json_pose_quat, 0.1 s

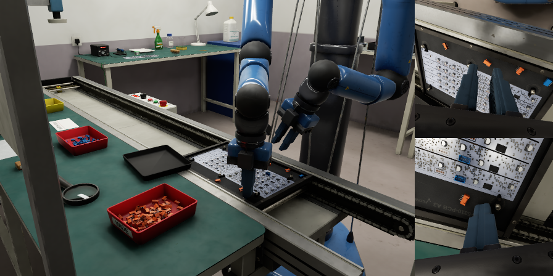R 541 65 797, 0 0 -100, -32 95 0, 0. L 343 43 853, 3 -43 -90, 18 89 -42, 20. Base. Camera 1154 443 1215, -72 -59 -37, -64 77 0
{"right": {"position": [0.541, 0.065, 0.797], "rotation": [0.002, -0.162, 0.987, 0.001], "gripper": 0.000}, "left": {"position": [0.343, 0.043, 0.853], "rotation": [0.033, 0.085, 0.971, -0.219], "gripper": 0.020}, "base": [0.000, 0.000, 0.000]}

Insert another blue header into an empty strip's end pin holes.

{"right": {"rotation": [0.002, -0.133, 0.991, 0.000]}}
